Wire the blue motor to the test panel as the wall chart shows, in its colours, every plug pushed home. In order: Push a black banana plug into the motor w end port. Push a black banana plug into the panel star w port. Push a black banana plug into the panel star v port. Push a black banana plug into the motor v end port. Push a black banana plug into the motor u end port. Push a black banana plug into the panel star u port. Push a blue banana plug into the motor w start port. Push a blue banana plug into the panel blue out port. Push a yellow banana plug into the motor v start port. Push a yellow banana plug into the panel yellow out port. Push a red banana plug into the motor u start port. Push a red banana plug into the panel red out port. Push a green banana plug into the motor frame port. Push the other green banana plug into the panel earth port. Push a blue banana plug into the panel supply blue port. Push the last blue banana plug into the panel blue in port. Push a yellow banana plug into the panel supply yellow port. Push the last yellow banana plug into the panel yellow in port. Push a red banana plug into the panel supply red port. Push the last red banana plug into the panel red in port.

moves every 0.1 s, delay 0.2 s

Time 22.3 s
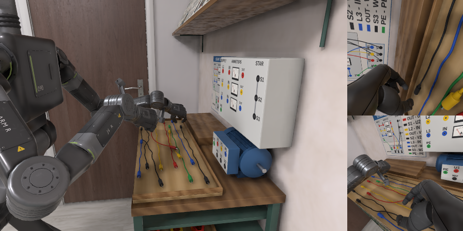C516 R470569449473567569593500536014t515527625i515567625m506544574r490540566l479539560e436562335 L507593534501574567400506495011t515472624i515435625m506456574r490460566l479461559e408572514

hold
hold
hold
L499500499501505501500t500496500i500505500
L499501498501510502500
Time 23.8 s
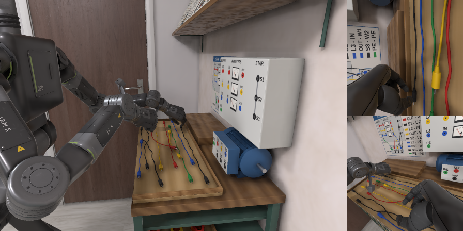C516 R470569449473567569593500536014t515527625i515567625m506544575r490540566l479539560e436562335 L508596531528573563413493548000t515464624i516444624m506456574r490460565l478461559e399565530

L500502497502519504500t499503501l500500501
L500503498501517503500t500501500
L500505499500511502500
L500507500500506501500
L500506499
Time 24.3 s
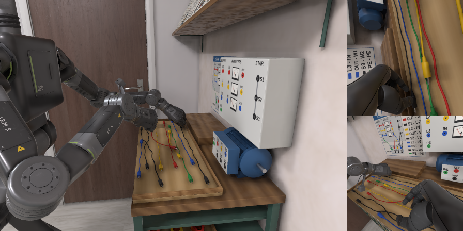C516 R470569449473567569593500536014t515527625i515567625m506544575r490540566l479539560e436562335 L509599530541573554431487571003t515467625i516440625m506456575r490460566l478461559e399559537

L498504499
L495503501
L491502502
L490501503t502499500
L490501503t501502500i500498500
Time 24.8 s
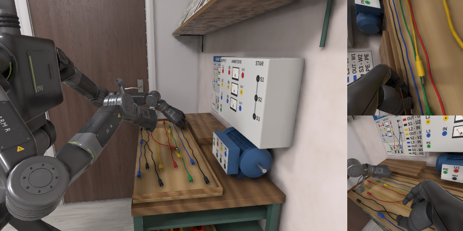C516 R470569449473567569593500536014t515527625i515567625m506544575r490540566l479539560e436562335 L508600531542573553432486572004t515467625i515439626m506456575r490460566l478461559e397558538

L492500502t500505500i500495500
L495499500i500495500
L498497499500496500500
L500495499499492499500i500497500
L501492499499487497500
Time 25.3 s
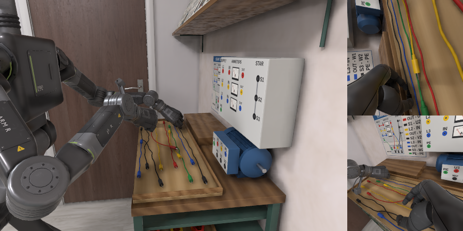C516 R470569449473567569593500536014t515527625i515567625m506544575r490540566l479539560e436562335 L505600532541573554431487571011t515472625i515434626m506456575r490460566l478461559e395558539

L501490498499483496500i500501500
L501489498499480496500
L501489499498479495500
L502490500498479495500
L502491501498479495500
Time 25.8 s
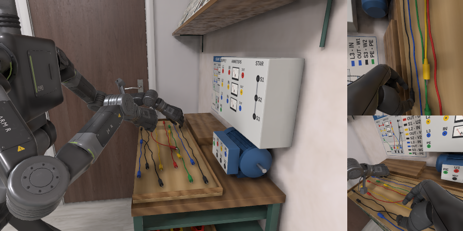C516 R470569449473567569593500536014t515527625i515567625m506544574r490540566l479539560e436562335 L506596532529573562413493549012t515472625i515434626m506456575r490460566l478461559e396565532

L503491502499479495500
L503493503499480495500
L503496503499480496500
L503497504499480496500
L502498503499484496500
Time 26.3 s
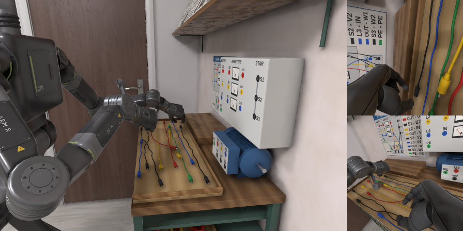C516 R470569449473567569593500536014t515527625i515567625m506544575r490540566l479539560e436562335 L506593534512574567401502515012t515472625i515434626m506456574r490460566l478461559e402571521

L501499501499489497500
hold
hold
L499499500
hold
